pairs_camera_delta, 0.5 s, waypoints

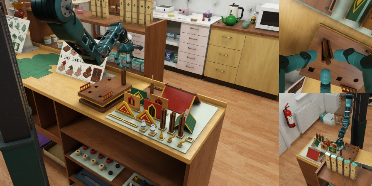R -85 -162 1439, -3 89 45, -65 33 -69, 33, tips 0 -25 152, 21 12 152, -22 12 153. Base. Camera 1627, 2 -87 -50

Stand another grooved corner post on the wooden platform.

position x=+89 y=+58 z=-114 rotation rx=-0.4 ry=+22.5 rz=+12.0 grip=-1 index index_x=+0 index_y=+0 index_z=+0 middle middle_x=+0 middle_y=+0 middle_z=+0 | base forward=+0 left=+0 turn_left=+0.0
